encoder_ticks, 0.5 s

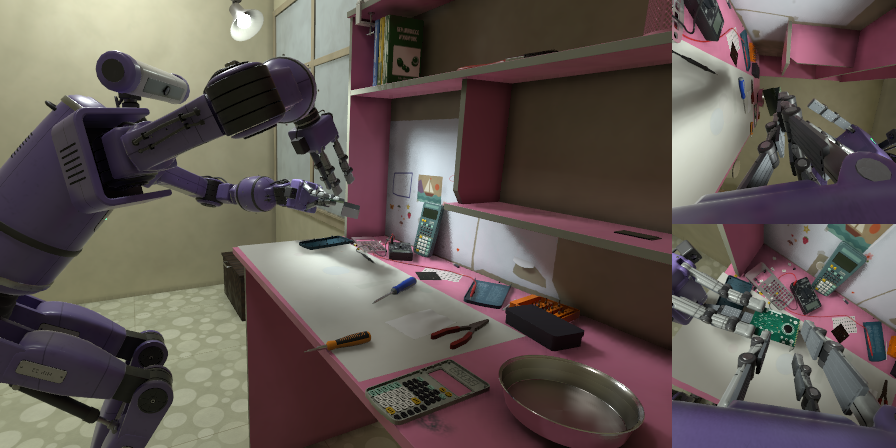R joints 138 94 -75 124 -91 79 44, 614 -194 216, 49 8 -87, 30 -95 9, 40. L joints 85 57 -48 105 -32 19 28, 636 -125 155, 18 -98 5, 27 10 96, 0. Torso joints 223. Camera 148 -1121 328, 44 87 -21, 89 -45 2
3616,3118,1190,3456,1014,2947,2549,40,3017,2692,1505,3245,1688,2261,2364,0,223

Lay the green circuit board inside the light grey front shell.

3637,3112,1172,3460,1010,2954,3029,71,2992,2671,1551,3246,1576,2281,2185,0,222
